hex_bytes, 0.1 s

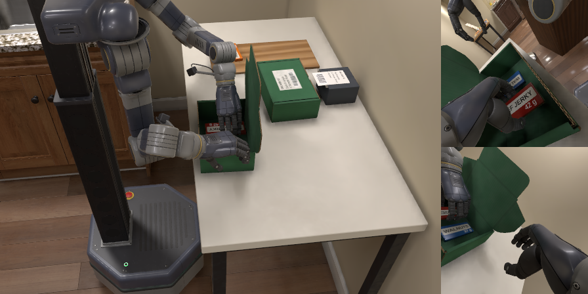R 23 819 770, 30 94 13, 84 -33 43, 45, tips 15 17 125, 21 76 125, 4 77 126, -13 77 122, -28 80 109. L 15 943 1034, 7 100 1, -7 0 100, 53, tips 15 -13 125, 21 -81 125, 4 -81 125, -13 -79 122, -28 -91 109. Base. Camera 973, 0 71 71, 100 0 0

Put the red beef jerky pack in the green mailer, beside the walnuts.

7FB7FF8028008008008708008008008008008008008008008008008008008008008048048208008008009BE800800800800800800800800800800800800800800800800800800
